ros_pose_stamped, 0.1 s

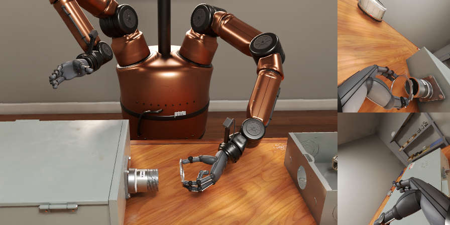R 497 -259 292, 95 32 5, 32 -94 -11, 81, tips 13 -10 103, 18 89 104, 3 90 105, -11 90 102. L 639 47 64, -6 -99 -14, -88 -2 48, 53, tips 12 -7 105, 20 -72 105, 6 -72 105, -8 -36 47. Camera 1448 -24 634, -90 3 -44, 3 100 0
right_pose: {position: {x: 0.4973, y: -0.2588, z: 0.2915}, orientation: {x: -0.685, y: -0.075, z: -0.708, w: 0.155}}
right_gripper: {position: 0.0806}
right_thumb: {thumb_x: 0.0125, thumb_y: -0.0103, thumb_z: 0.1033}
right_index: {index_x: 0.0178, index_y: 0.0890, index_z: 0.1043}
right_middle: {middle_x: 0.0033, middle_y: 0.0896, middle_z: 0.1053}
right_ring: {ring_x: -0.0106, ring_y: 0.0899, ring_z: 0.1022}
left_pose: {position: {x: 0.6389, y: 0.0469, z: 0.0640}, orientation: {x: 0.639, y: -0.404, z: 0.317, w: 0.573}}
left_gripper: {position: 0.0530}
left_thumb: {thumb_x: 0.0118, thumb_y: -0.0066, thumb_z: 0.1046}
left_index: {index_x: 0.0205, index_y: -0.0719, index_z: 0.1054}
left_middle: {middle_x: 0.0057, middle_y: -0.0725, middle_z: 0.1052}
left_ring: {ring_x: -0.0085, ring_y: -0.0359, ring_z: 0.0472}

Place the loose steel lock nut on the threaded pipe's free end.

right_pose: {position: {x: 0.4970, y: -0.2591, z: 0.2916}, orientation: {x: -0.685, y: -0.075, z: -0.708, w: 0.155}}
left_pose: {position: {x: 0.6494, y: 0.0304, z: 0.0567}, orientation: {x: 0.630, y: -0.362, z: 0.337, w: 0.599}}
left_gripper: {position: 0.0385}
left_thumb: {thumb_x: 0.0142, thumb_y: -0.0315, thumb_z: 0.1006}
left_index: {index_x: 0.0191, index_y: -0.0600, index_z: 0.1044}
left_middle: {middle_x: 0.0054, middle_y: -0.0595, middle_z: 0.1023}
left_ring: {ring_x: -0.0085, ring_y: -0.0360, ring_z: 0.0480}
